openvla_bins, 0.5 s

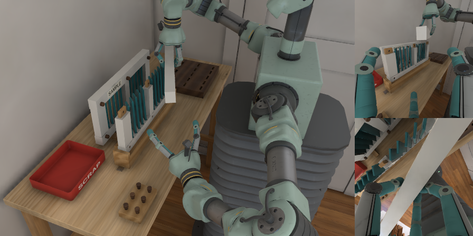R -19 -205 1199, -1 79 61, 100 1 1, 24, tips 0 -32 147, 9 12 141, -6 12 141. L -13 63 980, -31 -63 71, 84 -53 -10, 142, tips 0 82 147, 71 -41 147, -71 -41 147. Base. Camera 847, 2 -79 -61

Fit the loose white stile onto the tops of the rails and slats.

104 126 128 130 42 63 17 128 128 128 128 128 128 128 128 128 128 128 128 128 128 128 255 128 128 128 128 128 128 128 128 128 128 128 128
